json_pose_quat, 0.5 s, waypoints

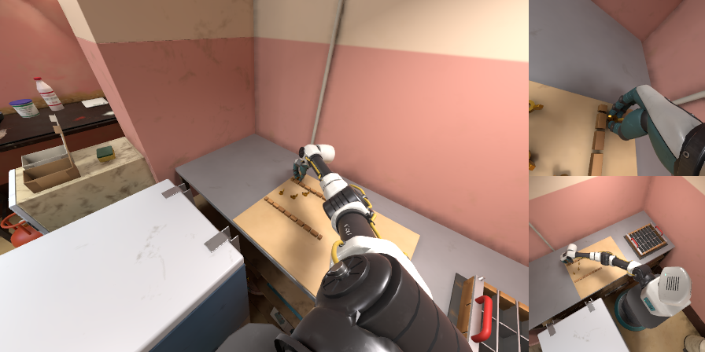R 444 -716 26, 0 0 -100, 95 -32 0, 8, tips 15 34 124, 23 56 126, 6 58 125, -9 40 59, -21 40 54. Base. Head -45 38. Camera 66 -68 630, 53 -56 -64, -71 -70 2
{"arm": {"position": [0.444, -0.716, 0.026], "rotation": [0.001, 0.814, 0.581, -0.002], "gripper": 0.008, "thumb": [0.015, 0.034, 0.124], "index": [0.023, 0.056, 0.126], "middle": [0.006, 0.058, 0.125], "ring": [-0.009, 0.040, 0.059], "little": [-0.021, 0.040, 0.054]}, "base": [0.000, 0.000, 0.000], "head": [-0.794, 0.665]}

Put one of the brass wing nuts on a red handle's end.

{"arm": {"position": [0.444, -0.716, 0.098], "rotation": [0.002, 0.814, 0.581, -0.002], "gripper": 0.000, "thumb": [0.017, 0.045, 0.121], "index": [0.022, 0.050, 0.123], "middle": [0.006, 0.052, 0.122], "ring": [-0.010, 0.041, 0.056], "little": [-0.021, 0.041, 0.052]}}
